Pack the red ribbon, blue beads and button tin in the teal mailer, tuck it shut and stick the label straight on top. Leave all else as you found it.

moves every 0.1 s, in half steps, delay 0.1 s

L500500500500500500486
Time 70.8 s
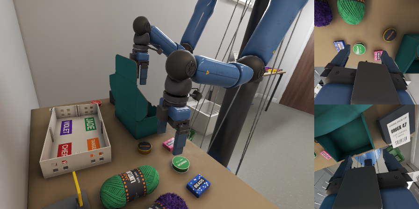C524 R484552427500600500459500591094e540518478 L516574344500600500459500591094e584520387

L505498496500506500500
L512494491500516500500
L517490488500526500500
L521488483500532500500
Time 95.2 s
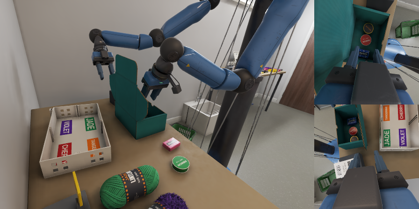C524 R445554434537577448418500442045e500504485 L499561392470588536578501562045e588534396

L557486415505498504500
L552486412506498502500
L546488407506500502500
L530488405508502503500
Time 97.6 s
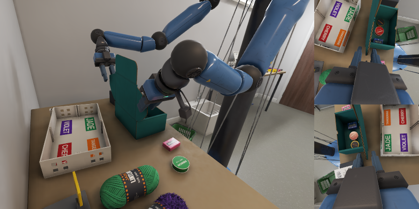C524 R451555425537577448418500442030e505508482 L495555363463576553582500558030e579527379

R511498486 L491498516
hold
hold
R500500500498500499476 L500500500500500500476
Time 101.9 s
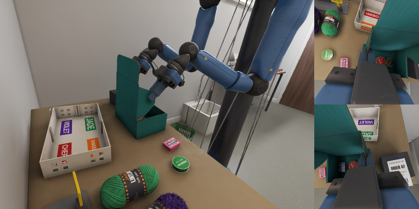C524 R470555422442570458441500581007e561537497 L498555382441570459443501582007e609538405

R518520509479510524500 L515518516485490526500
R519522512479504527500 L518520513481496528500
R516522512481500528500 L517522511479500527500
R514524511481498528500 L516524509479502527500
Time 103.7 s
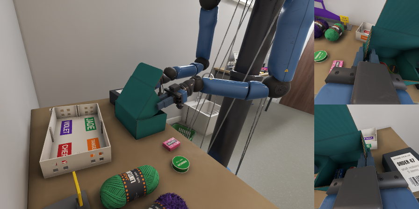C524 R476564426421529446443501582007e579536513 L504564387422529444441500581022e627536401

L504498501
L525490514
L545480529498500499528
L552474534493504492500
L545470529486510485500
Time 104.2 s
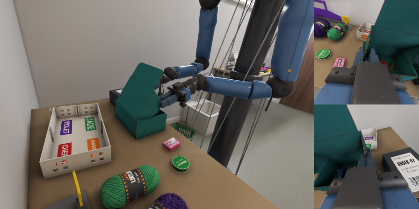C524 R476564426421529446443501582007e579536513 L511561392423529444442501581022e633535397

L533470523483516479500
L521474516483518477500
L516474512481518475500
L515474514478518476500
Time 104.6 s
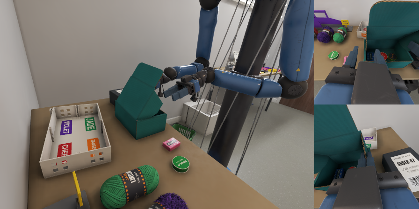C524 R476564426421529446443501582007e579536513 L518555396421535449453521586050e638533394

L516474512478516476500
L516474512480516477500
L516476512481518475500
L517476511481518475500
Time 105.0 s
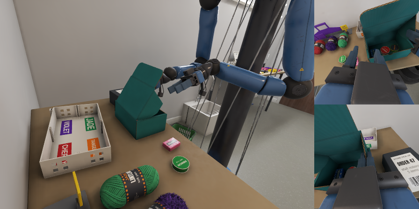C524 R476564426421529446443501582007e579536513 L522549399422541453471542586050e639533392

L519474512480516477500
L516474512480516477500
L512474511481518475500
L506470509479518474500
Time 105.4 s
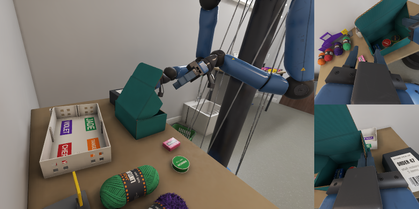C524 R476564426421529446443501582007e579536513 L526543402424549457491558581050e639533391

L491464508478518476500
L474460508480516477500
L459454504480516477500
L449450504480518477500
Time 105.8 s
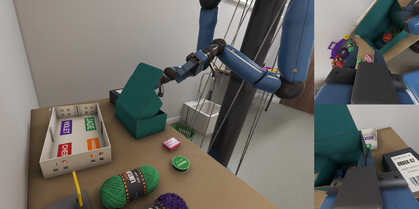C524 R476564426421529446443501582007e579536513 L522535403428556458513570571050e628536398

L444448505481518475500
L442448504479516474500
L443446502478516476500
L443448502480518477500
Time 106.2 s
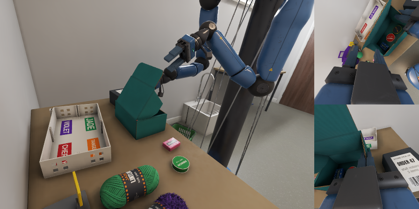C524 R476564426421529446443501582007e579536513 L510524404434562458536575556050e604537408

R500500500500500500500 L438458503480518477500
L429474504481514478500
L424510508490508487500
L427546510
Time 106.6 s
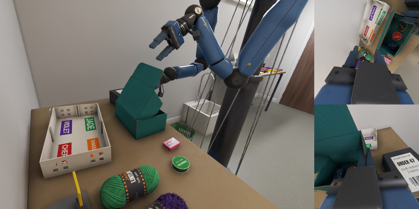C524 R476564426421529445443501582007e579536513 L493518405440567457554574540050e584533414

L459558517501502498500
L493552522502502497500
L516552525506500492500
L527556523511500488500
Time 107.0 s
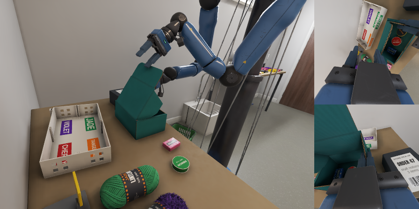C524 R476564426421529446443501582007e579536513 L488528409442569458557572540049e585533414

L521562516512500484500
R500498500500500500515 L510568507513500482500
L498564499512500484500
L492552494508500489500
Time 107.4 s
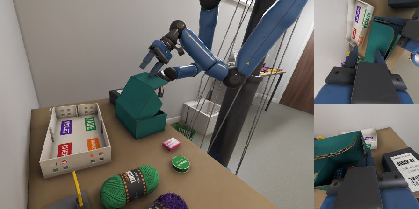C524 R476564426421529446443500582007e579536513 L492541412450579465564561546050e587534412

L495518496
R503498502 L501488498
R521492519 L503476500500500500500
R538486536501500498478 L500478500
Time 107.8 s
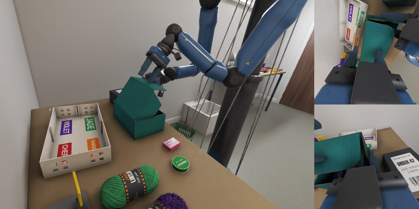C524 R477563427421529445443501582022e581536515 L491543412453582467567557548050e586533412

R527488541502496494500 L500486500
R507494538502494491500
R497498538503492490500
R494498538504490488500
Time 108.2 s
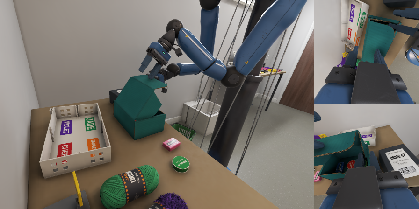C524 R482562436425534443441503580015e589534518 L491540412453582467567557548049e585533412

R484500538505488484500
R474502538507484480500
R466500522507480478500
R460502497508478473500
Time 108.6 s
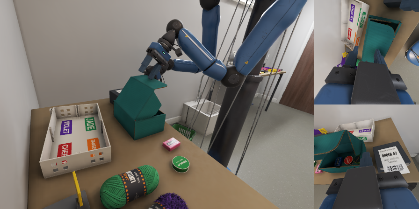C524 R477562444436546438433508574000e587536510 L491541412453582467567557548050e585533412

R454504475509478472500
R452502461509478472500
R454500455511478473500
R455500453511480473500
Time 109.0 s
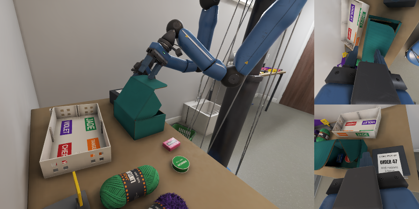C524 R467562438459560432424519562000e563537501 L491541412453582467567557548050e585533412

R457500455509480472500
R457500455508478473500
R455498453508478473500
R457498455511478473500
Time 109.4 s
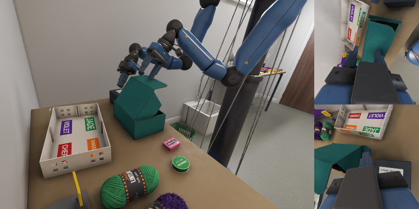C524 R456562426487572432420533550000e538532492 L491541412453582467567557548050e585533412

R467506447511480473500 L502504501
R487518435508480473500 L505510504
R511530426508480476500 L508514506
R530540420509484479500 L511512506
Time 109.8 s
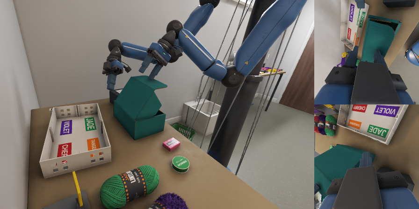C524 R452565414510576436420545540000e518519481 L492542412454582467567557548050e586533412

R540542425506486482500 L509512504
R538538433505488484500 L508512506
R534532448504492488500 L506510505
R531526469503494492500 L503504502
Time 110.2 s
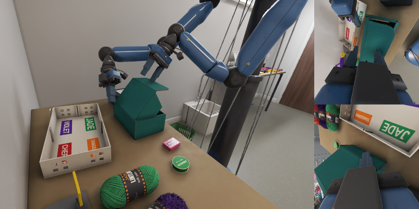C524 R460573398528576441423554534000e511508470 L494545413453582467567557548049e589534412

R529520485
R529512495
R524510501
R512504501
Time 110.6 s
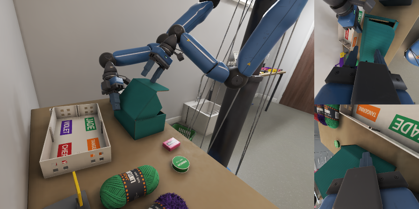C524 R466577395530576443424555533000e514511469 L494545414454582467567557548050e589534412

hold
hold
R502502501
L495510496
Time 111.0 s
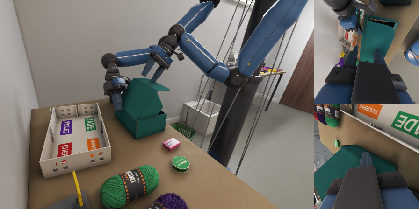C524 R467578395530576443424555533000e514511469 L494545414454582467567557548050e589534412

L492528494
R503502500 L490542490
L488546489
L492542491
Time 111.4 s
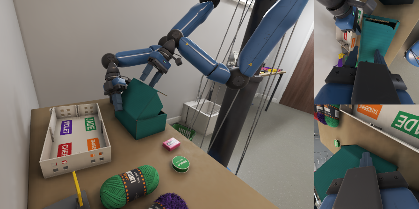C524 R467578395530576442424555533000e515511469 L492553412454582467567557548050e590535411

L495536496
R502502501 L497530498
L497526498
L500526497
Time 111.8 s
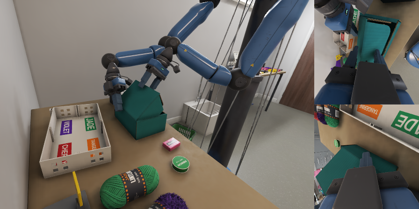C524 R467578395530576443424555533000e515512469 L492559412454582467567557548050e592535410

L501526498
L502528501
L503528502
L504528501
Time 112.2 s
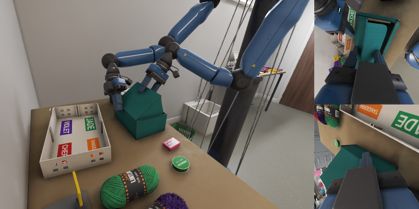C524 R467578395530576442424555533000e515512469 L492564412453582467566557548050e594536410

L506528502
L504522501
L502512501
hold
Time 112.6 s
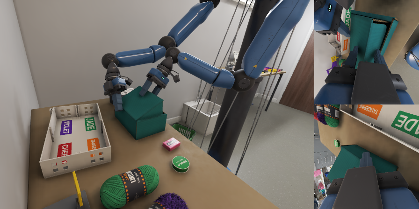C524 R467578395530576442424555533000e515512469 L493568413453582467566558548050e596536410

hold
L503502502511500486500
L508500503521500473500
L505496504521500469500
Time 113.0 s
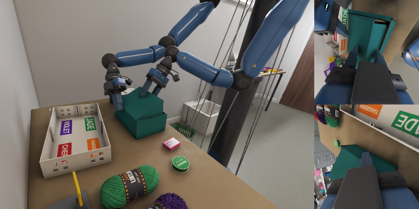C524 R467578395530576443424555533000e515512469 L494568413461588473571547552050e592535410

L505498504523500467525
L511500508524500468500
L520502513522500471500
L516514509512500484500
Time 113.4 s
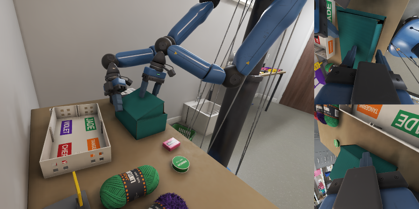C524 R467578395530576443424556533000e515512469 L496567415483598489579520557074e582532410

L505528504504500495500
L502538501
L500536500
L498528499
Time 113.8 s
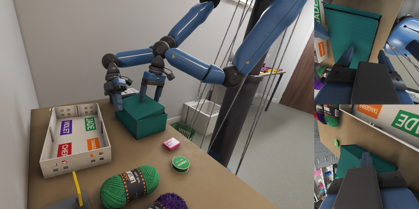C524 R467578395530576443424555533000e515512469 L497574416485598490580518558075e583533409

L498520499
L500518500
L500516500
hold
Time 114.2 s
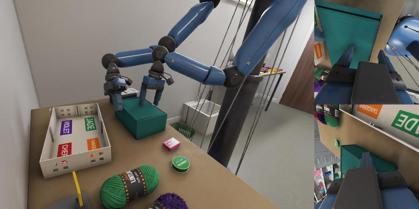C524 R467578395530576443424555533000e515512469 L497577415485598490580518558075e584533409

hold
hold
R486476515 L500480500
R475452529500498503540 L499454494501500498460
R478444539504494515540 L495444471501500498460
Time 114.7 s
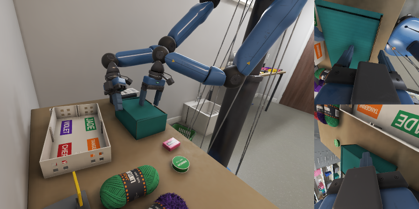C524 R465574397530576443423555533000e515513471 L497574415485598490580518558075e583532409

R491446546506490525540 L492450444502500497460
R499450544508488529540 L491462423
R503458542509486532540 L489472412501500498500
R507462540509486532540 L488476410500500497460
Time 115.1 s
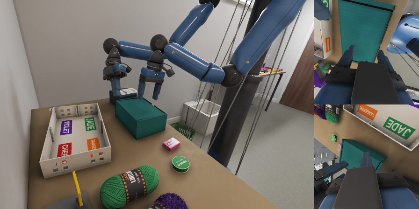C524 R463563407519584449412538529000e522520477 L495565402487599492580516558057e578531404

R507464543509486532540 L490478414500500497460
R506468545509486532540 L491482433501500498464
R508472546510486533531 L493486452
R511474546510486533500 L497492478
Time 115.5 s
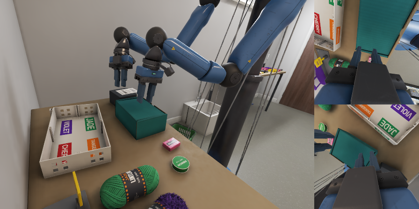C524 R465554418500590457402509520042e531526481 L493560384489599493580513558011e574529399

R514476548509488532500
R514482551509488532500 L502500501
R516488552509488532500
R519494555510488533500
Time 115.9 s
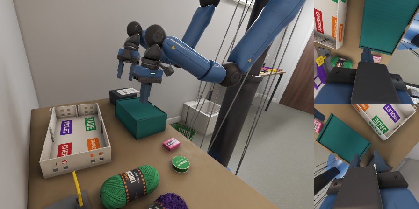C524 R467550428483591461402487511044e541532487 L493560383489599493580514558000e574529399

R520502556510488533500
R522510554510488533500
R519516555510488533500
R517520553509488532500
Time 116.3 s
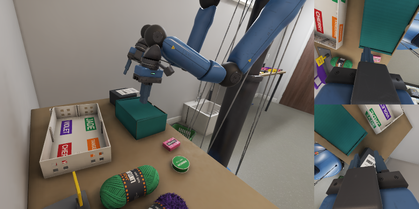C524 R472551440464587466408461500044e557537497 L493560383489599493580514558000e574529399

R515524549509488532500
R512526547510488533500
R509528547510488533500
R509528544507488533500
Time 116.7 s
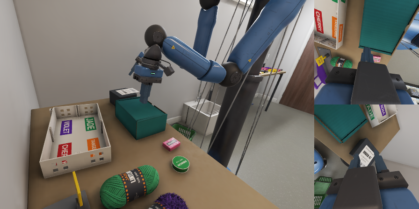C524 R475557451446578467421440488044e575537506 L493560383489599493580514558000e574529399

R509530544507488533500
R507532543510488533500
R507532540510488533500
R505532539507488533500
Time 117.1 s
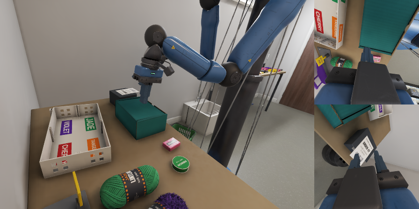C524 R477564461432565466440424477044e591534513 L493560383489599493580514558000e574529399

R505532539509488532500
R504526531508490526500
R503520522505494519500
R500510513502498511500
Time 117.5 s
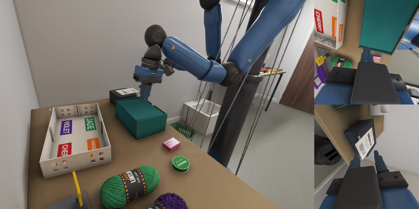C524 R478570468422551463459415468044e600532512 L493560383489599493580514558000e574529399

hold
hold
hold
R495512494500498500500
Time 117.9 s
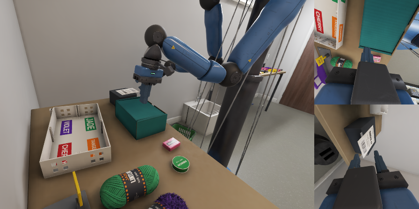C524 R478571469421548463462413467044e601531512 L493560383489599493580514558000e574529399

R487524488
R484520485
R482510484
R484504485
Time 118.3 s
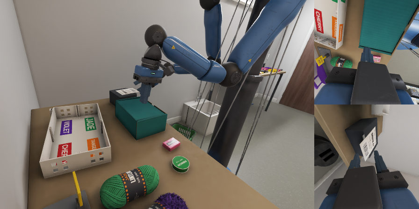C524 R474575466421548462463413467044e596533512 L493560383489599492580514558000e574529399

R485500486
hold
R498498499
R500498500
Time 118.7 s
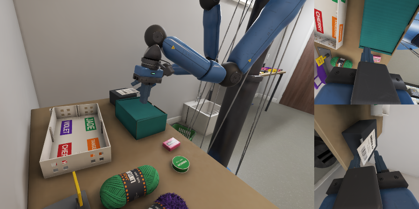C524 R472575464421549462462413467044e594534511 L493560383489599493580514558000e574529399

R500498500500500500460
R500498500500500500460
R500500500500500500460
R500500500
R498496499500500500468
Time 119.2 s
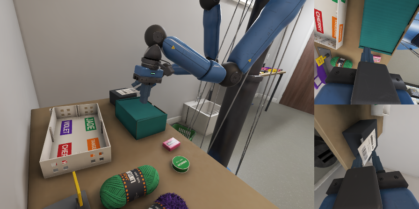C524 R473575465421549463462414467018e594534511 L493560383488599492580514558000e574529399

L500500497
R494502495
R495506496500500500500 L497502498
hold
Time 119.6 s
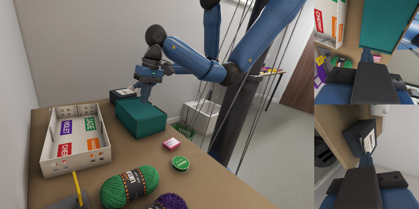C524 R473574465421548462463413467000e594534511 L493560383488599492580514558000e574529399

hold
R495478496
R495450496
R495430496
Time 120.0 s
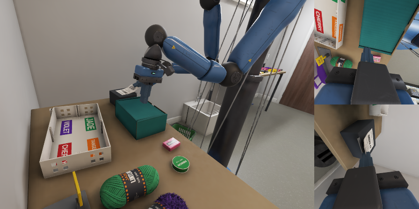C524 R472567464421549463462414467000e594534512 L492560383489599493580514558000e574529399

R502426494
R513438470499502502500
R519458442496502505500
R523478420495504506500
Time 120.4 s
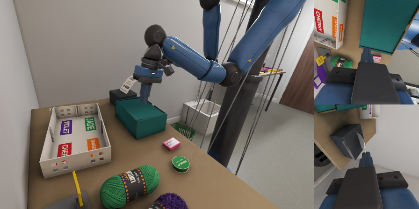C524 R475555455420547463464412468000e593534515 L493560383488599492580514558000e574529399

R527494405495504506500
R527500398495504506500
R529500399495506506500
R529500399494506505500
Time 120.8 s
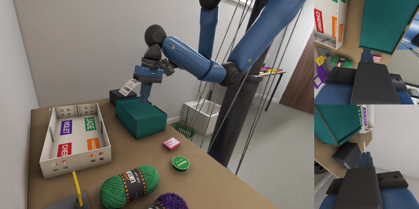C524 R481555436416542465466410472000e581536518 L492560383489599492580514558000e574529399

R528502401495506504500
R527504402495506504500
R525504404496504505500
R520502420498502503500
